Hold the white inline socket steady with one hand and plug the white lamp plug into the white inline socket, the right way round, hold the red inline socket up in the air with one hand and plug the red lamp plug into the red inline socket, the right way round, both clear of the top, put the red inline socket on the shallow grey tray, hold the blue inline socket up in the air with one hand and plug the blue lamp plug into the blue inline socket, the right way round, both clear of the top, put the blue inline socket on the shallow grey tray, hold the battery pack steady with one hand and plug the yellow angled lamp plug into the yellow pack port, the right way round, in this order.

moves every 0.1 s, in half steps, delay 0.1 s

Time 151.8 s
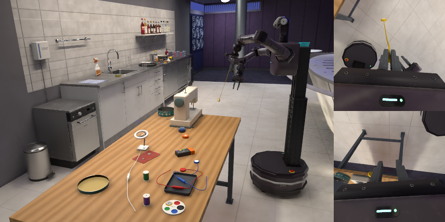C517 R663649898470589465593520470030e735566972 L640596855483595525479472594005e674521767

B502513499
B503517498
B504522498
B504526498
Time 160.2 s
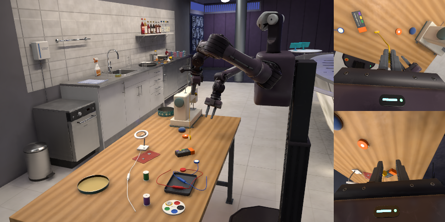C517 R566648684465589471587520455030e650566746 L536596646487595527494472596005e555521553

hold
hold
hold
hold
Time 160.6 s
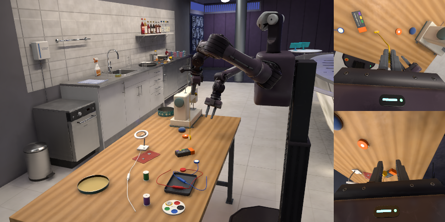C517 R566648684465589471587520455030e650566746 L536596646487595527494472596005e555521553

B504501500
B513504500
B524509500
B532512500
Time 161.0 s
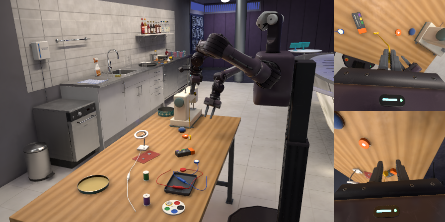C517 R562648685464589471587520455030e643566746 L532596646487595527495472596005e550522553

B535512500
B532511500
B525509500
B513505500
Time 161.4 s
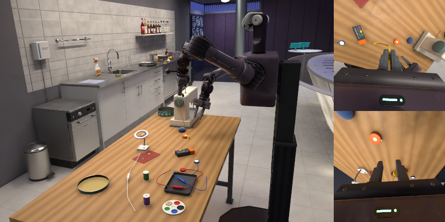C517 R544649685465589471587519455030e629566746 L514597646488595527494472596005e535521553

hold
hold
hold
hold
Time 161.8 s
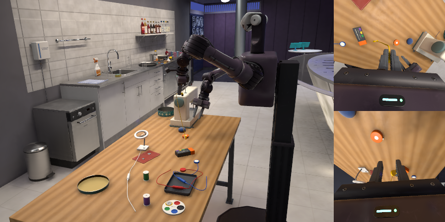C517 R546648684464589471587520455030e629566746 L516596646487595527495472596005e534521553

hold
hold
hold
hold
